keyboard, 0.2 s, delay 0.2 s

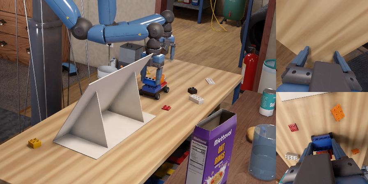R 110 743 1873, 0 100 0, -88 0 48, 63. L 196 798 2360, 0 100 0, -98 0 -19, 85. Base. Camera 1687, 3 39 92, 100 -7 0

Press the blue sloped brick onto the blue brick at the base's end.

R> a1 f4 x10
